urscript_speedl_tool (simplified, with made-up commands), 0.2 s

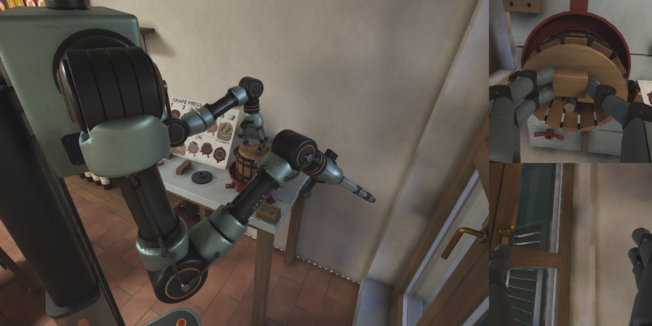R 266 405 551, 69 62 37, -52 8 85, 126, tips 0 -75 146, 12 74 147, -12 74 147. L 43 505 926, 7 100 -4, -87 8 48, 30, tips 0 23 145, 12 -24 146, -12 -24 146. Base. Camera 730, 1 53 85, 100 -2 0

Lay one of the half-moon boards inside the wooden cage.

right: speedl(in_tool([0.000, 0.000, 0.000, 0.00, 0.00, 0.00]), a=5)
right: rq_move(0)
right: set_thumb([0.000, 0.000, 0.000])
right: set_index([0.000, 0.000, 0.000])
right: set_middle([0.000, 0.000, 0.000])
left: speedl(in_tool([-0.016, 0.002, 0.003, 0.00, 0.00, 0.00]), a=5)
left: rq_move(225)
left: set_thumb([0.000, 0.000, 0.000])
left: set_index([0.000, 0.000, 0.000])
left: set_middle([0.000, 0.000, 0.000])
set_base([0.000, 0.000, 0.00])
